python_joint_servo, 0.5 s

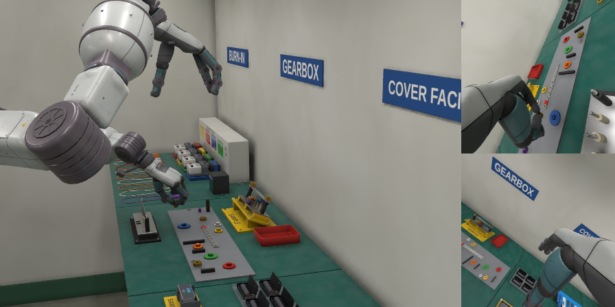R joints 112 60 -48 117 -104 104 -131, 630 -289 540, 0 0 -100, 100 0 0, 119, tips 21 -14 152, 30 130 154, 6 130 155. L joints 72 56 -63 116 36 -55 14, 716 202 91, 31 20 -93, -72 68 -9, 0, tips 24 -43 134, 27 -68 136, 9 -56 79. Torso joints 474. Base. Camera 266 -1655 691, 32 92 -22, 94 -34 -2
right.servo_j([1.947, 1.039, -0.833, 2.042, -1.810, 1.823, -2.291])
right.gripper.move(0.119)
right.move_thumb(0.021, -0.014, 0.152)
right.move_index(0.030, 0.130, 0.154)
right.move_middle(0.006, 0.130, 0.155)
left.servo_j([1.257, 0.977, -1.097, 2.028, 0.629, -0.953, 0.250])
left.gripper.move(0.000)
left.move_thumb(0.024, -0.043, 0.134)
left.move_index(0.027, -0.068, 0.136)
left.move_middle(0.009, -0.056, 0.079)
torso.move(0.474)
base.move(0.000, 0.000, 0.000)

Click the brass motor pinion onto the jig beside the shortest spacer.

right.servo_j([1.950, 1.037, -0.833, 2.041, -1.811, 1.826, -2.291])
left.servo_j([1.159, 1.201, -1.044, 2.219, 0.528, -1.031, 0.511])
left.move_thumb(0.025, -0.050, 0.131)
left.move_index(0.028, -0.062, 0.133)
